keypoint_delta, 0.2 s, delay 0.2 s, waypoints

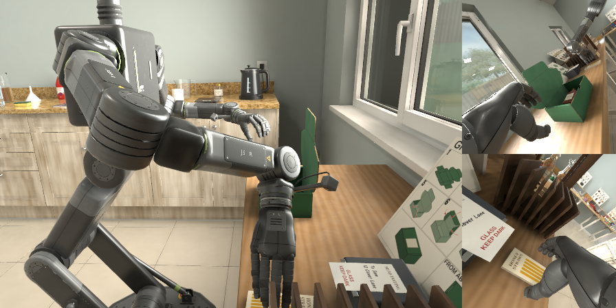R 82 403 490, -1 100 -3, -16 -3 -99, 82, tips 15 -2 124, 20 95 125, 4 95 126, -12 96 122, -27 95 107. L 89 304 1188, 35 74 -57, -39 67 63, 51, tips 15 -14 125, 21 -80 125, 4 -80 125, -12 -80 122, -27 -82 109. Base. Camera 1216, -1 29 96, 100 3 0

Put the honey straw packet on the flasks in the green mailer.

R499522496497500491502501511t500505500i501495500m500496500r500496500l500495502 L502499499496505506499500498t500500500i500500500m500500500r500500500l500501500 B500500500
